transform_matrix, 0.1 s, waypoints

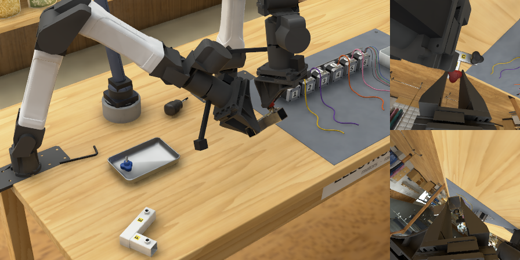R 354 134 97, 42 70 -58, -69 -17 -70, 25. L 346 184 156, 26 -1 -97, -28 96 -8, 28. Camera 1216 -700 986, -63 49 -60, 60 80 2
right matrix: 0.592 -0.689 0.419 0.354 -0.694 -0.171 0.700 0.134 -0.410 -0.705 -0.579 0.097; gripper: 0.025
left matrix: -0.926 -0.277 0.255 0.346 -0.289 0.957 -0.010 0.184 -0.242 -0.083 -0.967 0.156; gripper: 0.028

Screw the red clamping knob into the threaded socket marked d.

right matrix: 0.592 -0.695 0.409 0.354 -0.692 -0.178 0.699 0.134 -0.413 -0.697 -0.586 0.097; gripper: 0.016
left matrix: -0.963 -0.133 0.232 0.347 -0.118 0.990 0.079 0.182 -0.241 0.049 -0.969 0.155; gripper: 0.040
